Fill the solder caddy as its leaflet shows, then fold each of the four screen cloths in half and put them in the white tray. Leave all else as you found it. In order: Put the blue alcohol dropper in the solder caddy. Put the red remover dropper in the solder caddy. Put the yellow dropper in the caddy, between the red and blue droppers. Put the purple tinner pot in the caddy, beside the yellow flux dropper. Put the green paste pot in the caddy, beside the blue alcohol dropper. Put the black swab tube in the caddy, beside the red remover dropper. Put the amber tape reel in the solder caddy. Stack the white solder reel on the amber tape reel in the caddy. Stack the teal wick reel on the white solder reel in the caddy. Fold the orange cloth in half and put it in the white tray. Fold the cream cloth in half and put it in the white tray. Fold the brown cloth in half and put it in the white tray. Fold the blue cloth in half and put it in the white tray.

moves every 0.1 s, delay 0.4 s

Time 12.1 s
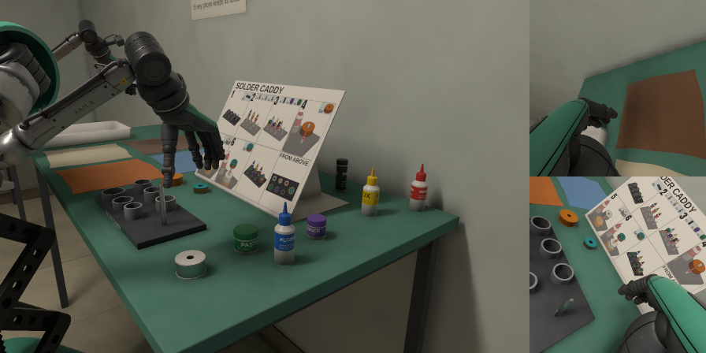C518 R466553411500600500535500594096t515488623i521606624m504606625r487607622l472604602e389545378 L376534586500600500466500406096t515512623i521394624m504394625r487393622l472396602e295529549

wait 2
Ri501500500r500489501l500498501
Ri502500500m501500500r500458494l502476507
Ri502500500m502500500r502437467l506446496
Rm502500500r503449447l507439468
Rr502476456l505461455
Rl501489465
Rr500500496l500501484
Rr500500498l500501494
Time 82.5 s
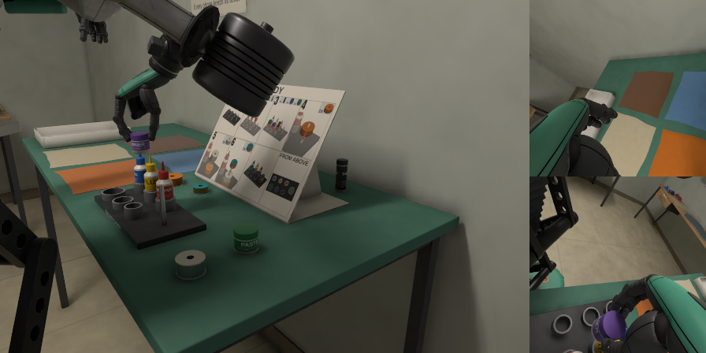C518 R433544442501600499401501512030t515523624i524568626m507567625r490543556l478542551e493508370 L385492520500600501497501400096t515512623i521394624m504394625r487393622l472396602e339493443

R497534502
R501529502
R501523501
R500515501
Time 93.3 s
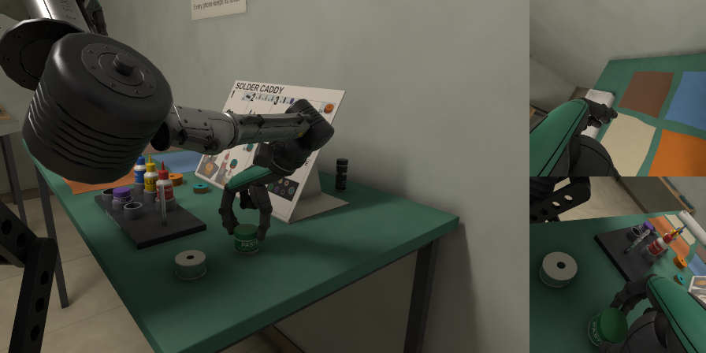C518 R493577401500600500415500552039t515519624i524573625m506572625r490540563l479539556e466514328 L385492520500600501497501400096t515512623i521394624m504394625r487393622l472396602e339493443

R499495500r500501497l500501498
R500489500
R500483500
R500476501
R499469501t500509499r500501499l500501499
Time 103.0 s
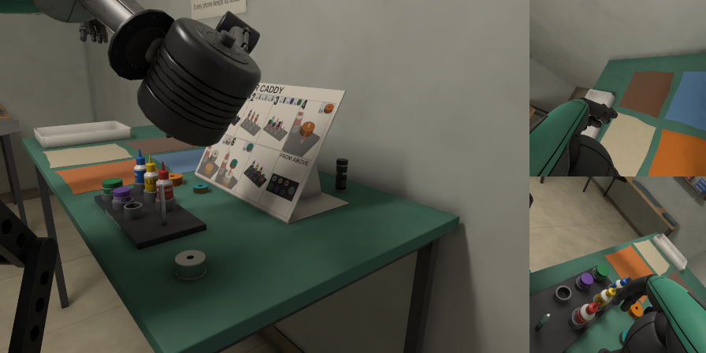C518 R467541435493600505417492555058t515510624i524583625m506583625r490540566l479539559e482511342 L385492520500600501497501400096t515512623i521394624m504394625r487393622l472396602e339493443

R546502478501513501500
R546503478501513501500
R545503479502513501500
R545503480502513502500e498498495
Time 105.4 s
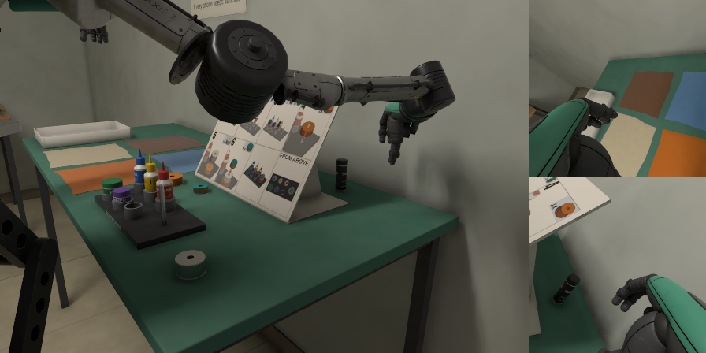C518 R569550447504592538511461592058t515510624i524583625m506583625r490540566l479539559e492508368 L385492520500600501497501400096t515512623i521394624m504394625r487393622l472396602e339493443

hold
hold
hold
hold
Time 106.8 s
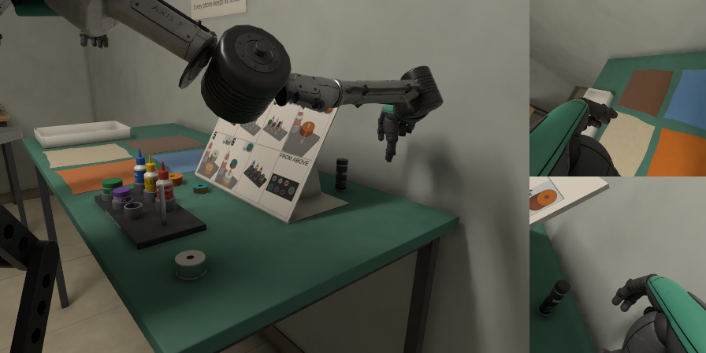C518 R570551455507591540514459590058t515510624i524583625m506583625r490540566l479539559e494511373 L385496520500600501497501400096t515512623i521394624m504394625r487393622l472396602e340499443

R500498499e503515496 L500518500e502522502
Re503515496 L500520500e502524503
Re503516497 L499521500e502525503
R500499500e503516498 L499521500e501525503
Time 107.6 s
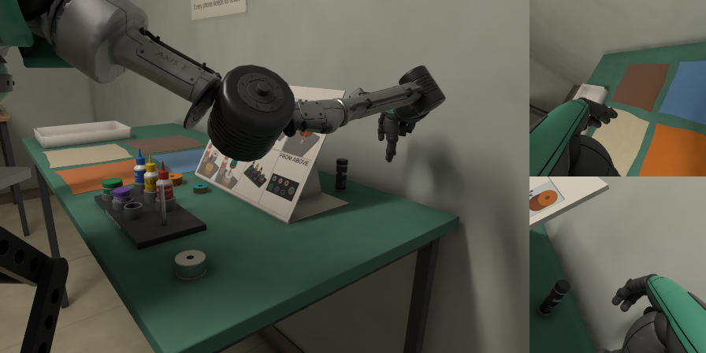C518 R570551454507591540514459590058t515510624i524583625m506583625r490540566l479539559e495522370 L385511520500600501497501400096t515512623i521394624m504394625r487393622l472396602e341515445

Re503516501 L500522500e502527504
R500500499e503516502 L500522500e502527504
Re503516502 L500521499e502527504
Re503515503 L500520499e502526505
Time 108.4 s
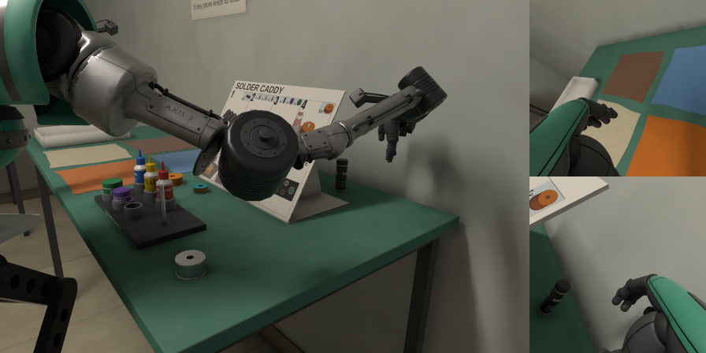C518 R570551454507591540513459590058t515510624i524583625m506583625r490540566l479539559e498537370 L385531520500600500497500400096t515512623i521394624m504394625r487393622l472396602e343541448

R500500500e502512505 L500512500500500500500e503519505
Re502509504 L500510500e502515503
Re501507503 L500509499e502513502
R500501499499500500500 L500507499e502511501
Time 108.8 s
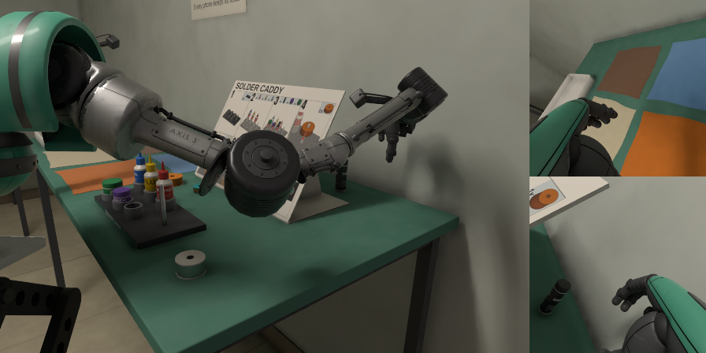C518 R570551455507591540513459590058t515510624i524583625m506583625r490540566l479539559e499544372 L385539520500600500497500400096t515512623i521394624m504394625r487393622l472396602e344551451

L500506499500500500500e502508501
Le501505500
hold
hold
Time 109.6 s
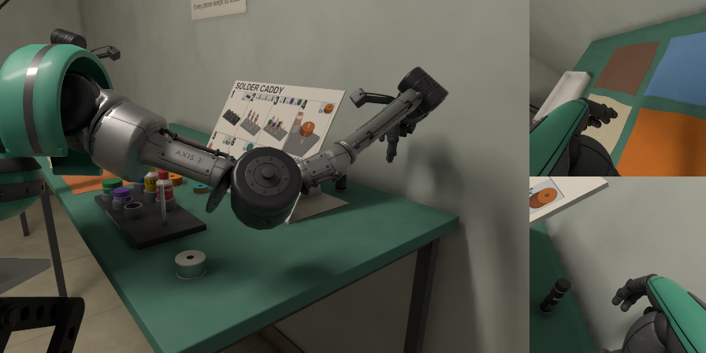C518 R570551455506592540513460591058t515510624i524583625m506583625r490540566l479539559e500548374 L385544520500600500497500400096t515512623i521394624m504394625r487393622l472396602e345557452

R499502505500496500500t500502500m500498500
R498503507500495500500t500504500i500498500m500498500
R496503511500493500500t500500501i500499500m500499500
R495504513500492500500t500499500
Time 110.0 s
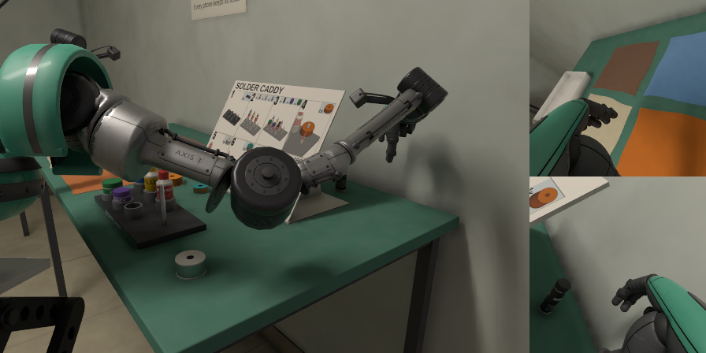C518 R570551455506592540512460591054t515512624i524581625m506581625r490540566l479539559e500548374 L385544520500600500497500400096t515512623i521394624m504394625r487393622l472396602e345557452

R494505514500491500500t500499500i500501500
R493505515500490500500
R491505515500489500500
R490506515500490500500
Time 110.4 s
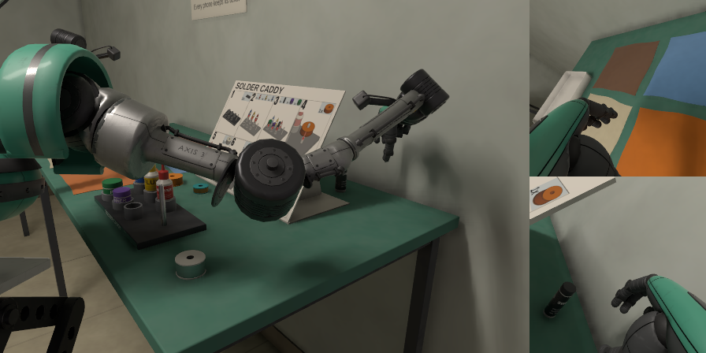C518 R568553459502592540504460592051t515514625i524580625m506580625r490540566l479539559e502545378 L385544520500600500497500400096t515512623i521394624m504394625r487393622l472396602e345557452

R489506515500490500500
R488506515500490500500
R487505514500490500500
R485505514499489500500
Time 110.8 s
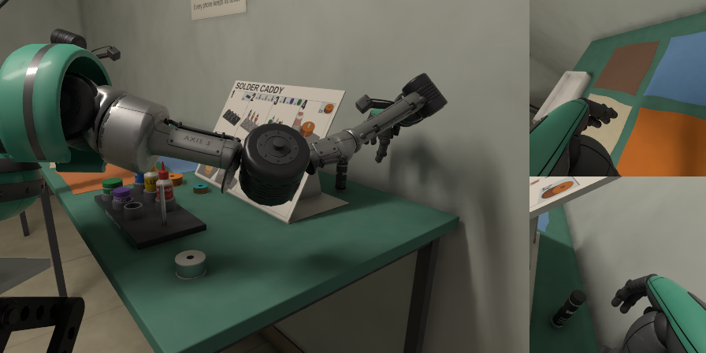C518 R564555466496592540490460591052t515513624i524581625m506580625r490540566l479539559e504540383 L385544520500600500497500400096t515512623i521394624m504394625r487393622l472396602e345557452

R484505514499489500500
R484506513500490500500
R485509512500491501500e502483510
R488511510500492501500e501472511
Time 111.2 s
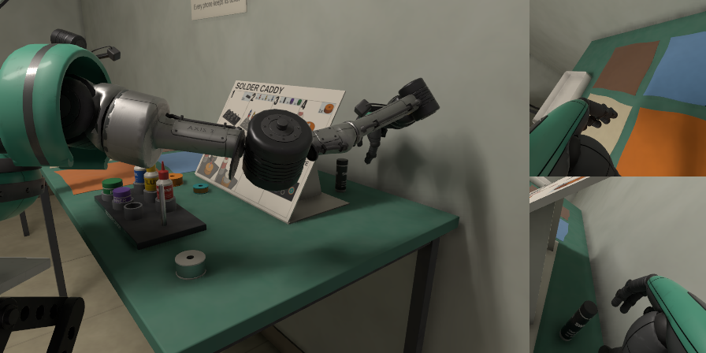C518 R559558472490592538475461589052t515513624i524581625m506580625r490540566l479539559e505535388 L385544520500600500497500400096t515512623i521394624m504394625r487393622l472396602e345557452

R494511505500495500500e500472511
R498510502500497500500e499480510
R498510502e499492510
R499505502e499499504 L500499500
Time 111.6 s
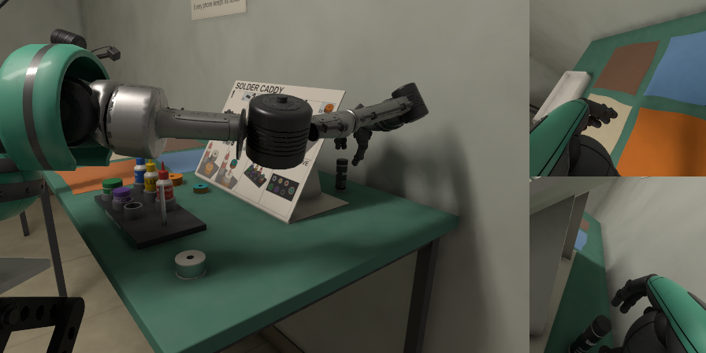C518 R552561478484592535463461585052t515513624i524581625m506580625r490540566l479539559e505527393 L385544520500600500497500400096t515512623i521394624m504394625r487393622l472396602e345557452

R499501500e500501500
R499500499e499501500
Re499500501
hold
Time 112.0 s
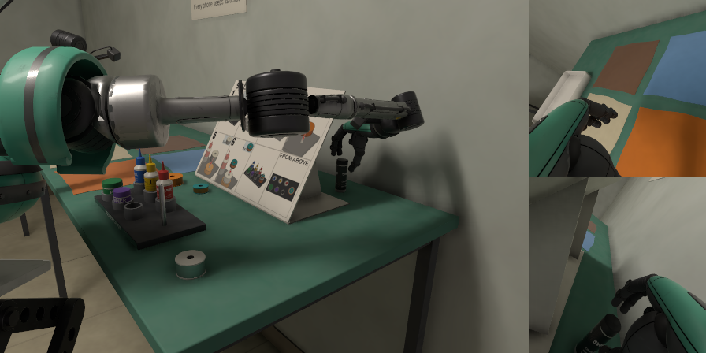C518 R552565479484592535461461583052t515513624i524581625m506580625r490540566l479539559e505522396 L385544520500600500497500400096t515512623i521394624m504394625r487393622l472396602e345558453

hold
R500500500t500503500i500497500m500497500
R500501500i500499500m500499500
R499503500t500507499i499497500m500497499r500500499l500500499
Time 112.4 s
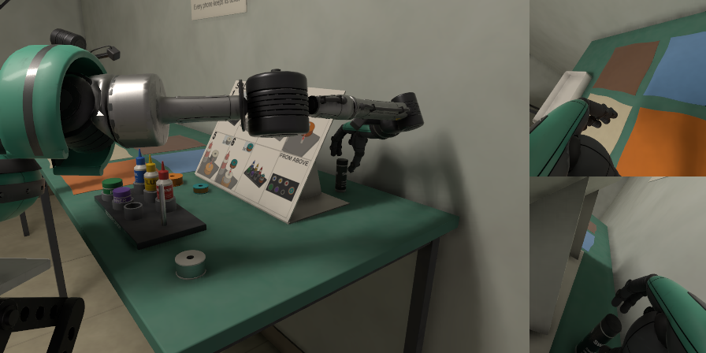C518 R551565479483592535461461583052t515513624i524581625m506580625r490540566l479539559e505522396 L385544520500600500497500400096t515512623i521394624m504394625r487393622l472396602e345557452

R499505501t500503500i500496500m500497500r500501500l500500501
R500506501t500504500i500497500m500497500r500500499l500501500
R500506501t500499500m500499500r500500501l500500501
R500504500t500499500i500499500
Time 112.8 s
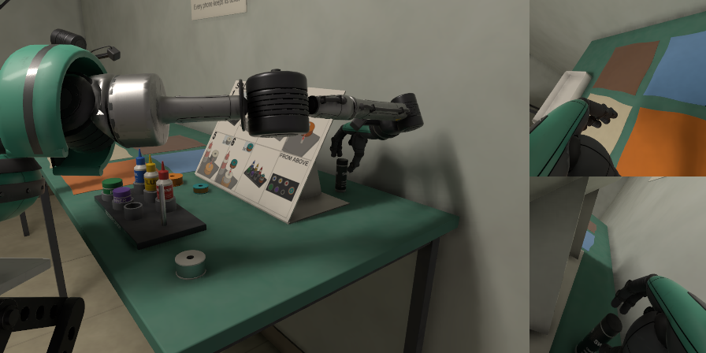C518 R551565479484592535461461583048t515516624i524579625m506578625r490540566l479539559e505522396 L385544520500600500497500400096t515512623i521394624m504394625r487393622l472396602e345558452

R500502500t500499500
hold
hold
hold
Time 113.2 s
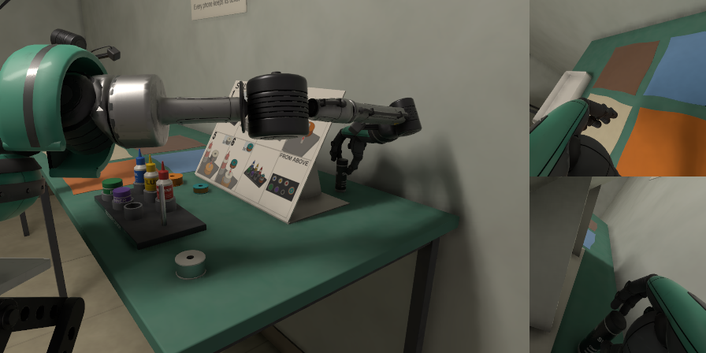C518 R551568480484592535461461584042t515519624i524576625m506575625r490540566l478539560e505523396 L385544520500600500497500400096t515512623i521394624m504394625r487393622l472396602e345558452

hold
Rt500505500i500495500m500496500
hold
Ri500495500m500496500
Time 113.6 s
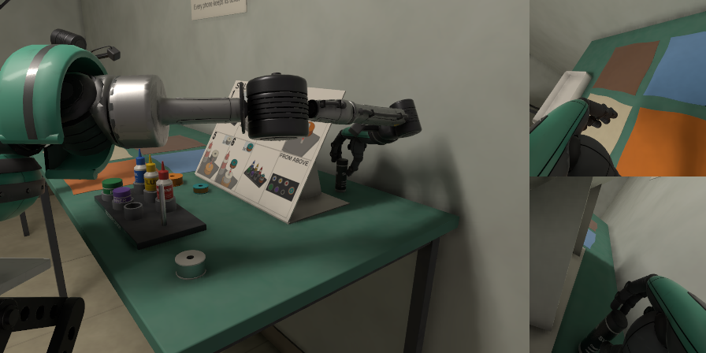C518 R551568480484592535461461584042t515518624i524575625m506576625r490540566l478539560e505523396 L385544520500600500497500400096t515512623i521394624m504394625r487393622l472396602e345558452

Rt500504500i500495500m500496500
Rt500504500i500495500m500496500
Rt500504500i500495500m500496500
Rt500499500i499500500m500496500
Rm500496500
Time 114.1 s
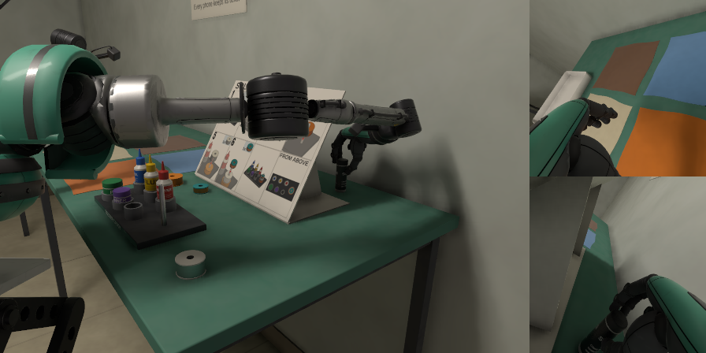C518 R551568480484592535461461584033t515523624i524570625m506571625r490540566l478539560e505523396 L385544520500600500497500400096t515512623i521394624m504394625r487393622l472396602e345558452

Rm500496501
Rm500496500
Ri501500500m500498500
Rt500506499i501498500m500499499r500500499l501500499
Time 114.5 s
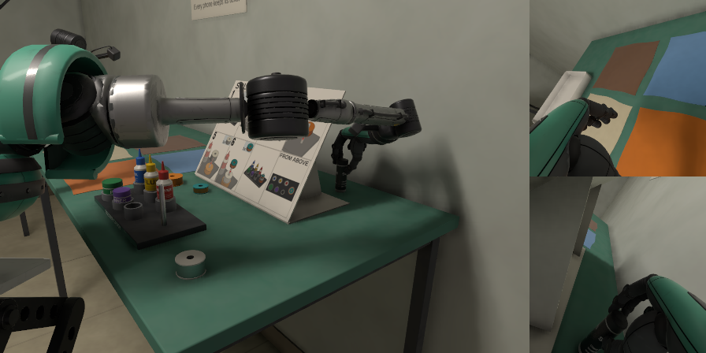C518 R551568480484592535461461584028t515524625i523568626m506566625r490540566l478539560e505523396 L385544520500600500497500400096t515512623i521394624m504394625r487393622l472396602e345558452

Rt500509498i500497499m500498498r500500497l501500497
Rt500508499m500498499
Rt500507499i499496499m500496499r500500497l501500497
Rt501507499m500496499r500500497l501500497
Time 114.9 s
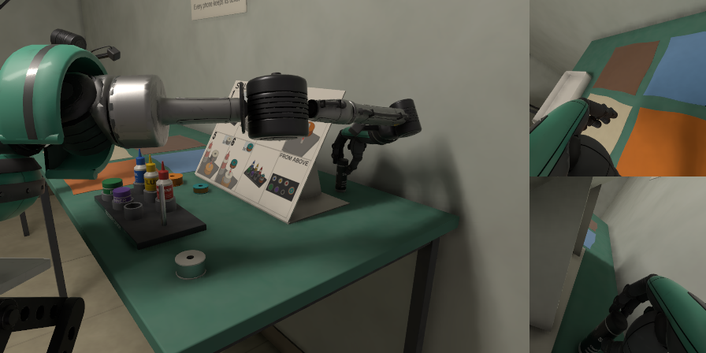C518 R551568480484592535461461584027t515523624i524567625m506564626r490540566l479539560e505523396 L385544520500600500497500400096t515512623i521394624m504394625r487393622l472396602e345558452

Rt501508498i500495499m500495498r500500497
Rt501509498r500500497l500500498
Rt500510498i500495499m500495499r500500497l500500498
R500498500i499495499l500501498
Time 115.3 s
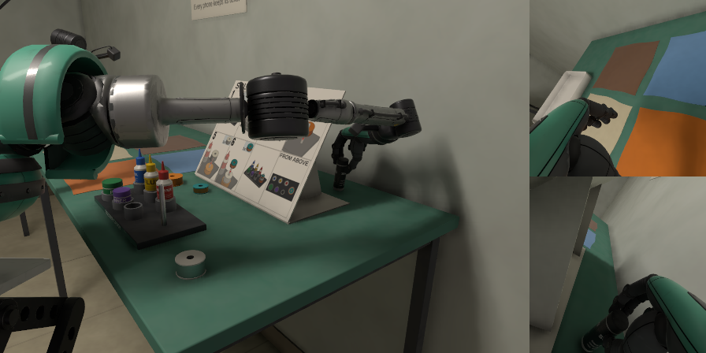C518 R551568480484592535461461584023t515526624i523566625m506563625r490540562l479539556e505523396 L385544520500600500497500400096t515512623i521394624m504394625r487393622l472396602e345558452

R500497500t500511497r500501498l500501498
R501493499t500512497i499495499m500494498r500501498
R501489499i499494499l500501499
R502484497
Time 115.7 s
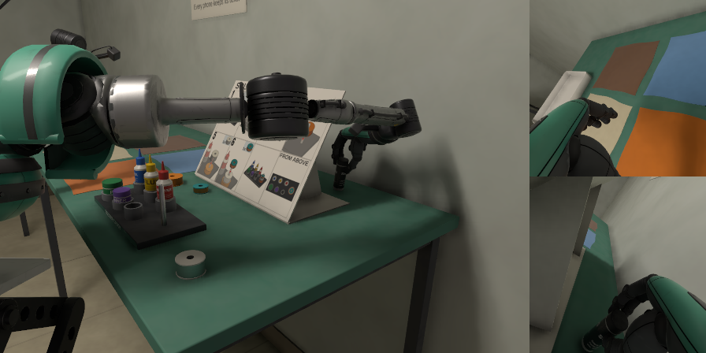C518 R551568480484592535461461583022t515527624i524565625m506562625r490540559l479539553e505523396 L385544520500600500497500400096t515512623i521394624m504394625r487393622l472396602e345558452

R504481494500501500500t501512497r499501499l500501499
R508481491499503500500l500501499
R511483488499507500500t501513497r499501499
R513487487499509499500r500502499e502516482
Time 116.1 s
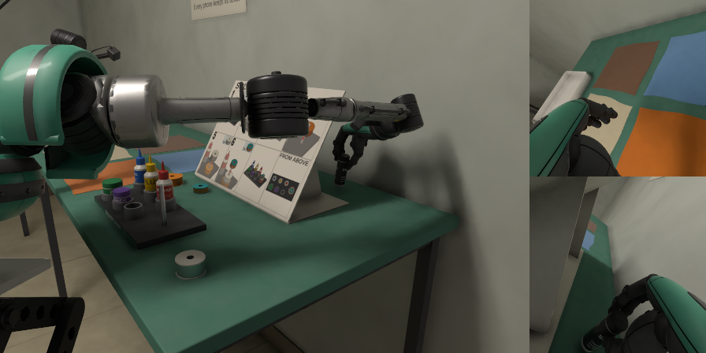C518 R552564479483592535461461583022t515527624i524565625m506562625r491541557l479541552e505523396 L385544520500600500497500400096t515512623i521394624m504394625r487393622l472396602e345558452

R514490487499510499500e500513483
R514493486499511499500t501514496i499493498m500493497e501510484
R514492486499511500500e498512486
R514491484499510500500e498510488
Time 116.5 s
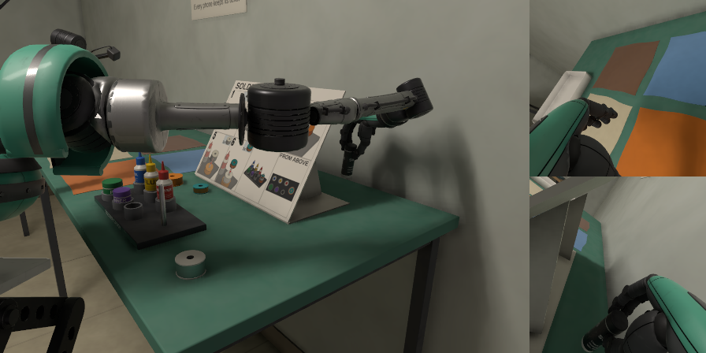C518 R556557474487592536469462587022t515527624i524565625m506562625r490542556l478542551e505527391 L385544520500600500497500400096t515512623i521394624m504394625r487393622l472396602e345558452

R513492482498510499500
R513493479498509499500
R511493478498509500500
R509494476497509500500
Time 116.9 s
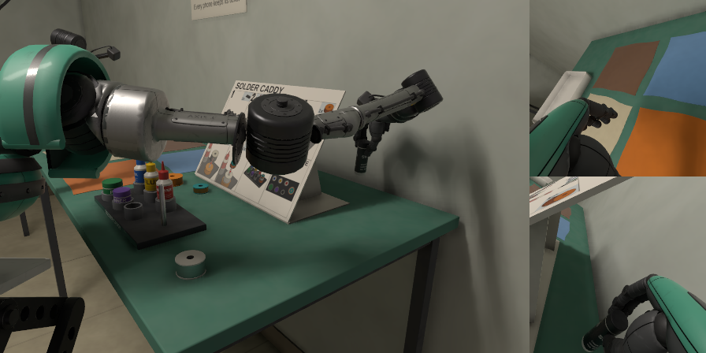C518 R563554468492593536483463591021t515527624i524564625m507562625r490543556l478542551e505531385 L385544520500600500497500400096t515512623i521394624m504394625r487393622l472396602e345557452

R506494475497508499500
R504494474497506499500
R502495474497504500500
R499496474496502500500
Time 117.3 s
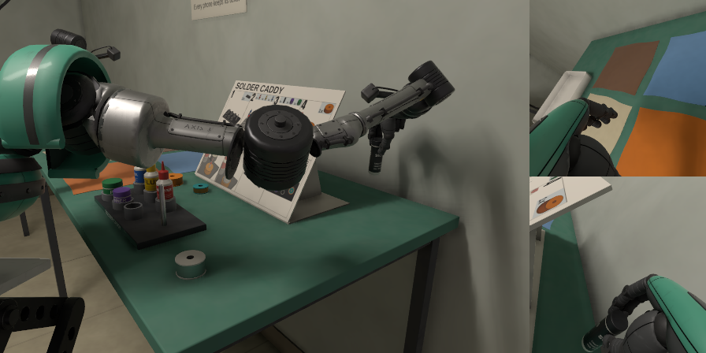C518 R568551458498594533495467594021t515527624i524564625m507562625r490543556l478542551e504536379 L385544520500600500497500400096t515512623i521394624m504394625r487393622l472396602e345558452

R496497474496501500500
R493497476497500500500e495505485
R490497478498500500500
R489498481498500501500
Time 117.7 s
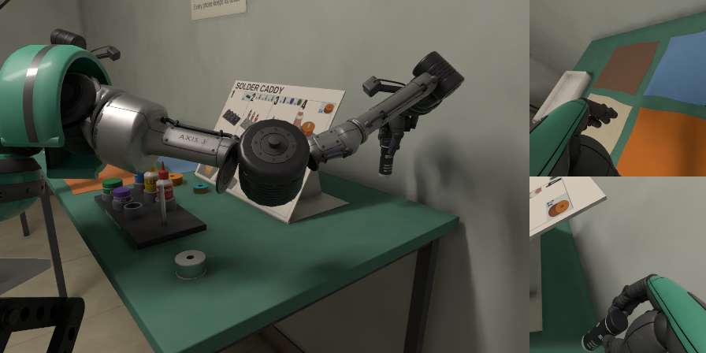C518 R569549448500596530502470595021t515527624i524564625m507562625r490543556l478542551e503539375 L385544520500600500497500400096t515512623i521394624m504394625r487393622l472396602e345558452

R491498485498500501500
R493499489
R495500493
R497500496
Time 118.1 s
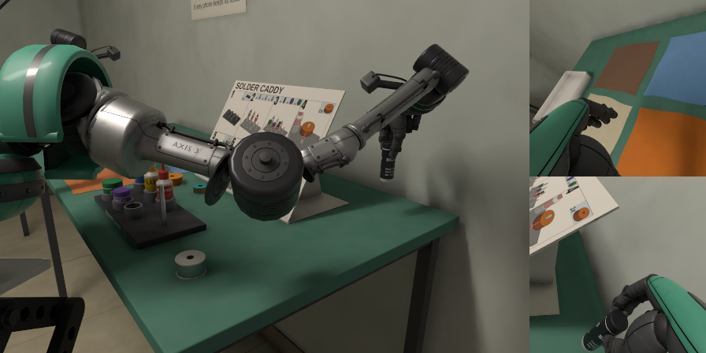C518 R565548437501597526502474597021t515527624i524564625m507562625r490543556l478542551e500543367 L385544520500600500497500400096t515512623i521394624m504394625r487393622l472396602e345558452

hold
hold
hold
R500500500499500500500
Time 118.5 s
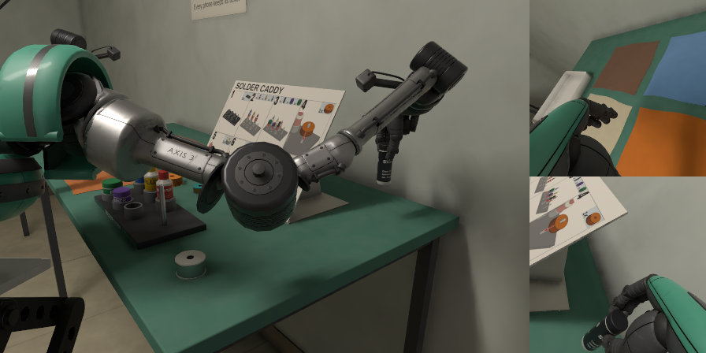C518 R563548434500597525502475597021t515527624i524564625m507562625r490543556l478542551e499544365 L385544520500600500497500400096t515512623i521394624m504394625r487393622l472396602e345558452

L500497500
R499500500e499497498 L500495499e501496498
Re499496496 L500493499501500500500e501493496
Re498494496 L500491499e500491496
R500500500e499494496 L499491499e500490496
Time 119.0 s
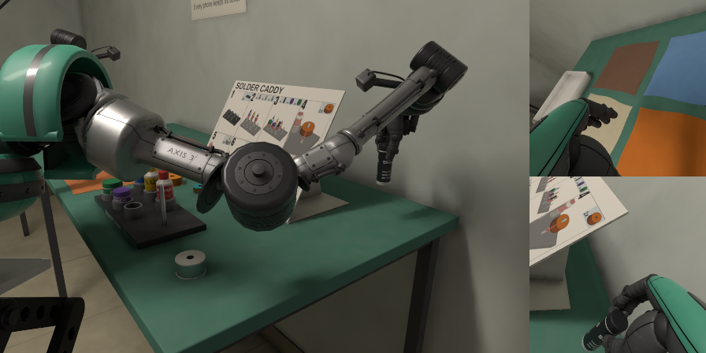C518 R563548434500597524502476597021t515527624i524564625m507562625r490543556l478542551e499544365 L385544520500600500497500400096t515512623i521394624m504394625r487393622l472396602e345557452

Re498493496 L499490500e501487496
Re498492495 L500488500e501485495
Re497491494 L500486500e500483495
Re497490494 L500484499e500481495
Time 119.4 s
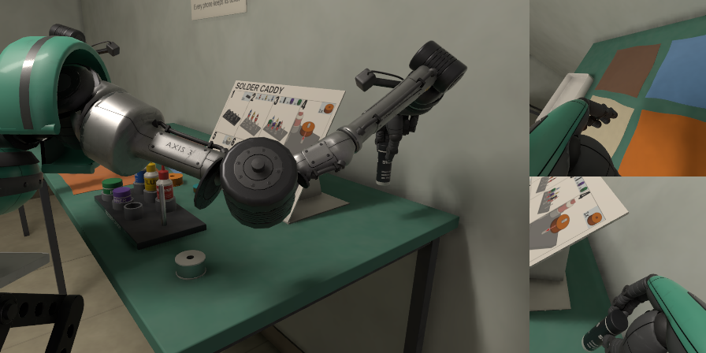C518 R562548434500597524502476597021t515527624i524564625m507562625r490543556l478542551e498542364 L385540520500600501497501400096t515512623i521394624m504394625r487393622l472396602e346554451

R499501500e497489494 L500483499e500480494
Re497488494 L500483500e500479494
R500500500e497486494 L500481500e500477494
Re497486494 L500480500e500476494
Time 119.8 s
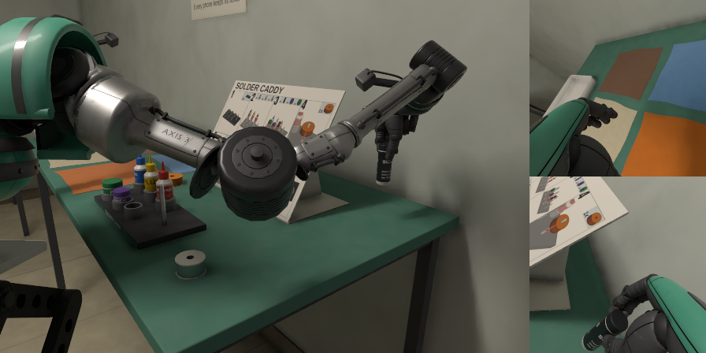C518 R563548434500597524502476597021t515527624i524564625m507562625r490543556l478542551e498538362 L385534520500600501497501400096t515512623i521394624m504394625r487393622l472396602e346546449

Re497486495 L500479500e500476494
Re497486496 L500479500e500476494
Re497485496 L500478500e501475495
R499500501501500500500e497486496 L500478500e501475495
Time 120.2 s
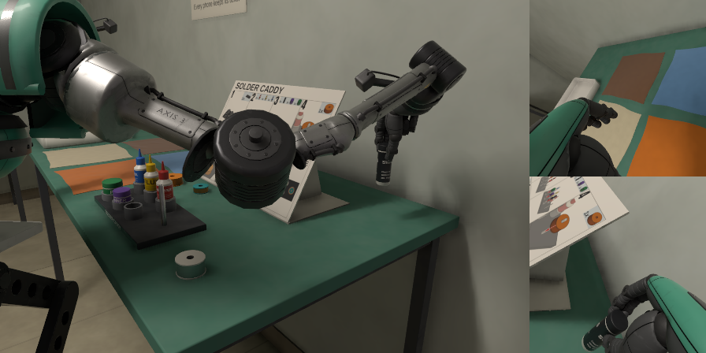C518 R563548434500597523502477597021t515527624i524564625m507562625r490543556l478542551e496532359 L385526520500600501497501400096t515512623i521394624m504394625r487393622l472396602e346536447

R499500500m499494498e497486497 L499478500e500475496
Re498485498 L499477500e500474496
Re498484498 L500478500e500475496
Re498485499 L500479500e501476496
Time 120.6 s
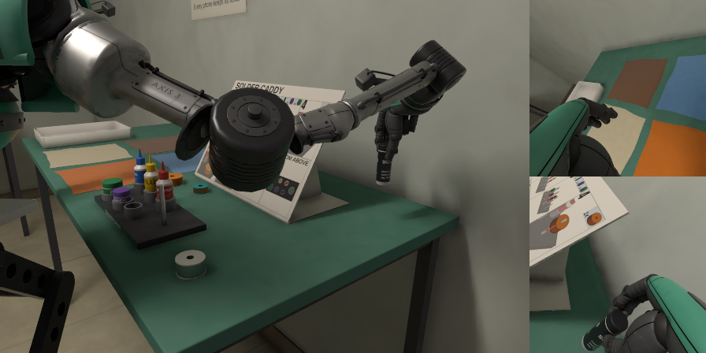C518 R562548434500597524502476597021t515527624i524564625m507562625r490543556l478542551e495526358 L385516520500600501497501400096t515512623i521394624m504394625r487393622l472396602e346525445

R500500500e498485500 L500480500e500477496
Re498485500 L500480500e500477496
Re498485500 L499480500e500477496
R499499500e498485501 L499480500e500477496
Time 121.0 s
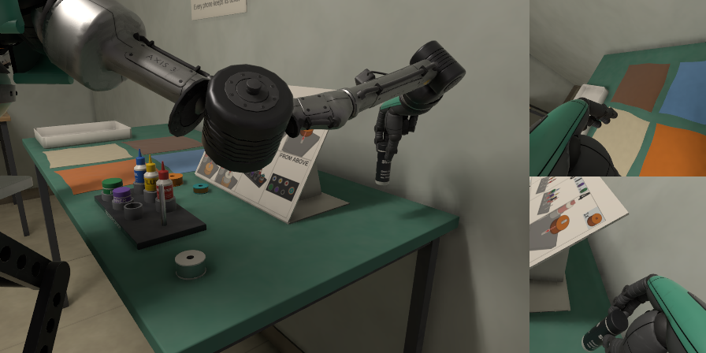C518 R562548434500597524502476597021t515527624i524564625m506562625r490543556l478542551e494519357 L385507520500600501497501400096t515512623i521394624m504394625r487393622l472396602e347514443

Re498484502 L500480500e500476496
Re498483502 L500480500e500476496
Re498482503 L500481500e500477496
R500500500e498482504 L500483500e500478496
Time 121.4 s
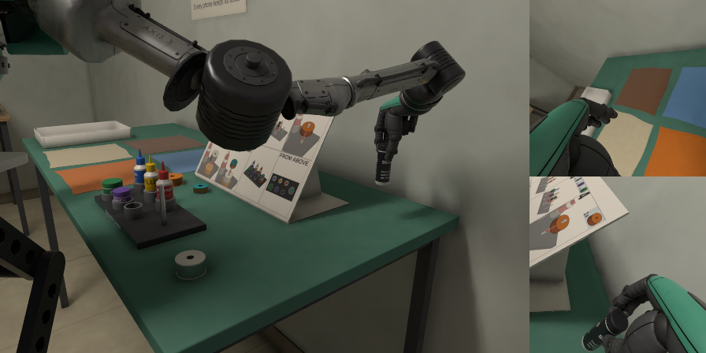C518 R563548434500597524502476597021t515527624i524564625m506562625r490543556l478542551e494514357 L385499520500600501497501400096t515512623i521394624m504394625r487393622l472396602e347507442

Re499484504 L500484500e500480497
R500499500e499487504 L499485500e500483498
Re499490503 L499487500e501485499
Re499490503 L500488500e501486499
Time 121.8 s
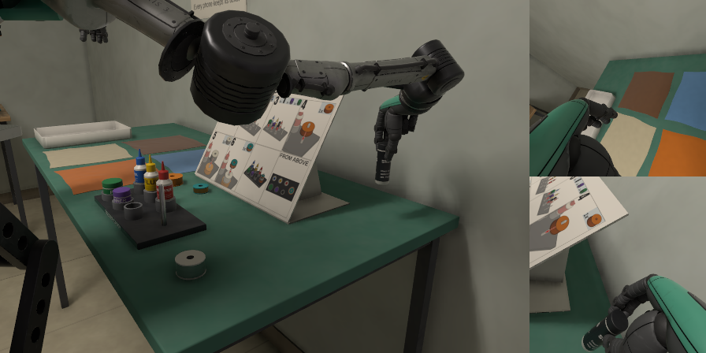C518 R562548434500597524502476597021t515527624i524564625m506562625r490543556l478542551e493507358 L385491520500600501497501400096t515512623i521394624m504394625r487393622l472396602e347496440

R500499501e499491503 L500489500e501488499
Re500493503 L500490500e501489500
L500492500e501492500
L500494500e501493501
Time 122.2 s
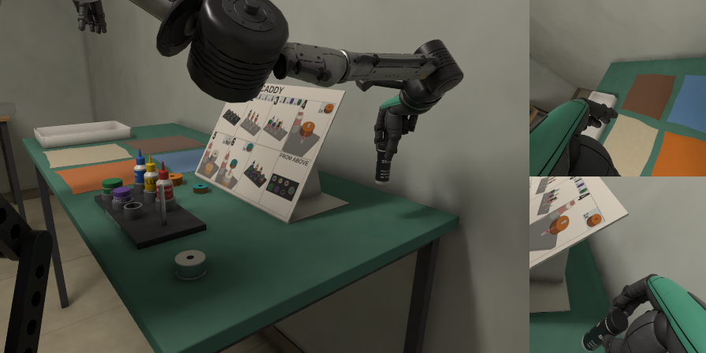C518 R562548434500597524502476597021t515527624i524564625m506562625r490543556l478542551e492501360 L385485520500600501497501400096t515512623i521394624m504394625r487393622l472396602e347489439

R500498500 L499495500e501495500
hold
hold
hold
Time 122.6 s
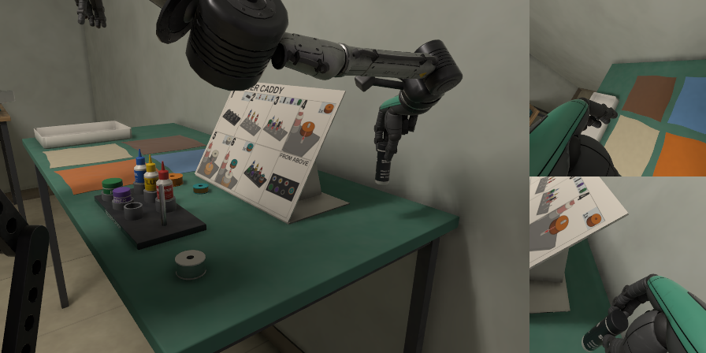C518 R563548434500597524503476597021t515527624i524564625m506562625r490543556l478542551e492497361 L385481520500600501497501400096t515512623i521394624m504394625r487393622l472396602e347484439

hold
R499498499500499500500
R497498498
R495497496500498500500
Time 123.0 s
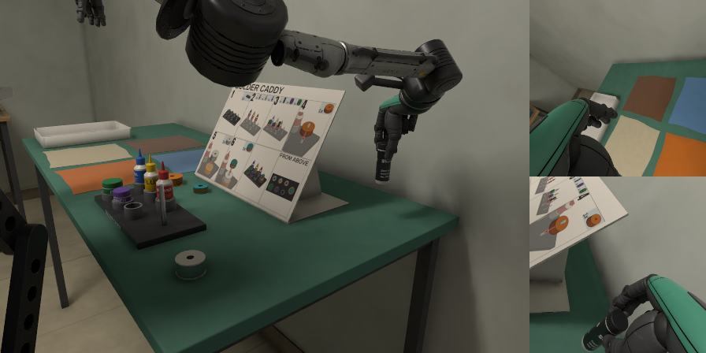C518 R563548434500597524503476597021t515527624i524564625m506562625r490543556l478542551e492497362 L385481520500600501497501400096t515512623i521394624m504394625r487393622l472396602e347484438

R490496492500496500500
R484495487500494500500
R478494483500492500500
R474492480500490500500
R470491478499488500500
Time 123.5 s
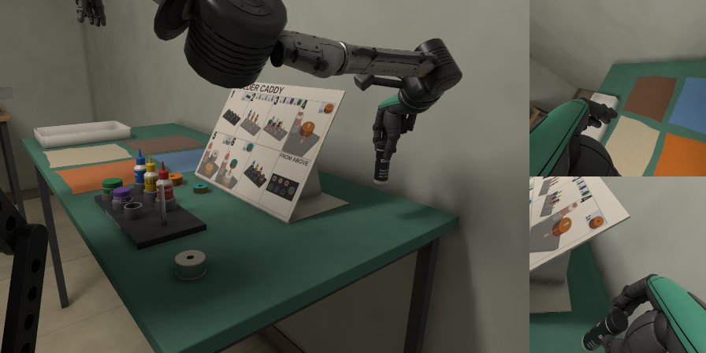C518 R561547433500597524500476597021t515527624i524564625m506562625r490543556l478542551e491497359 L385481520500600501497501400096t515512623i521394624m504394625r487393622l472396602e347484438

R468490477499487500500
R467490477500487500500
R467491478500486500500
R468491478499485501500
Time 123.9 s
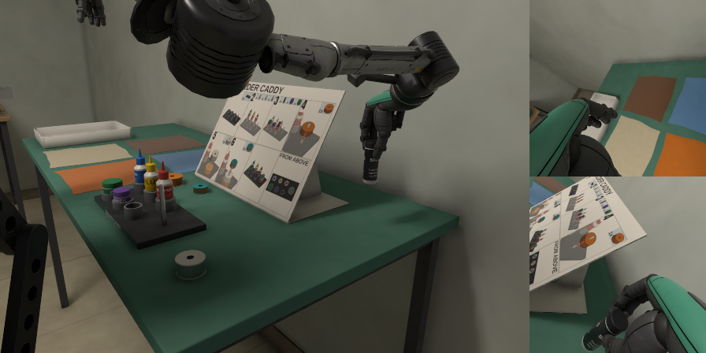C518 R551545425497597523488476596021t515527624i524564625m506562625r490543556l478542551e486500349 L385480520500600501497501400096t515512623i521394624m504394625r487393622l472396602e347484438

R468491479499485501500e491497482
R468492483500485501500e492496483
R466492487500484501500
R464492494500484501500m500495499
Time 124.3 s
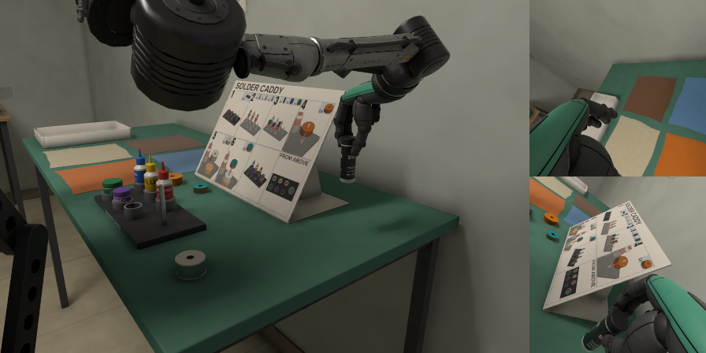C518 R537541416494597522469478592021t515527624i524564625m506562625r490543556l478542551e480501340 L385480520500600501497501400096t515512623i521394624m504394625r487393622l472396602e347484438

R462492499500485501500
R461492504500485501500
R461493507500485501500
R461493509500486501500
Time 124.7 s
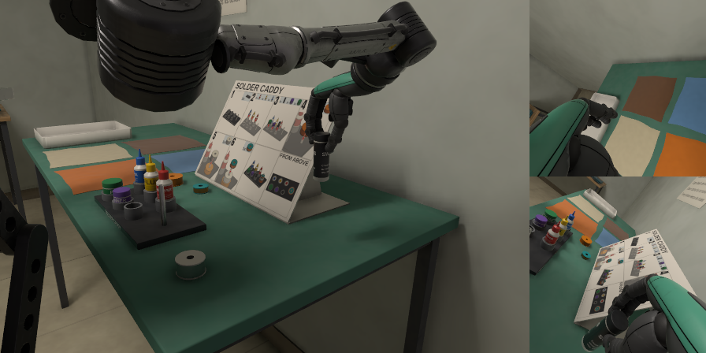C518 R523537409490598519449478583021t515527624i524564625m506562625r490543556l478542551e476500333 L385480520500600501497501400096t515512623i521394624m504394625r487393622l472396602e347484438

R460494510500487501500
R460494511500487501500e500499499
R461495512500487501500
R462496512500487500500
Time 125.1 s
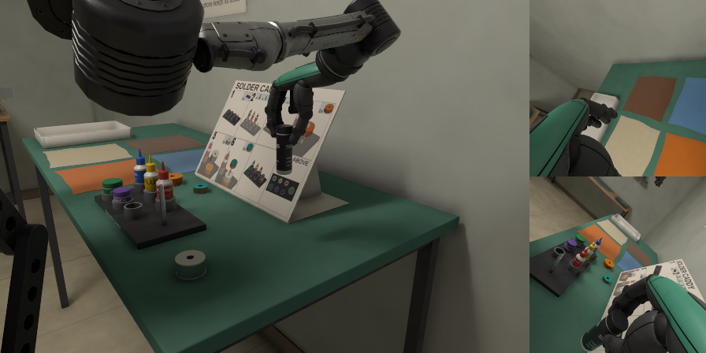C518 R508535410486598517434478572021t515527624i524565625m506562626r490543556l478542551e474500332 L385480520500600501497501400096t515512623i521394624m504394625r487393622l472396602e347484438

R461497511500488500500
R461498510500488501500
R461498509501488501500
R460499508501488500500
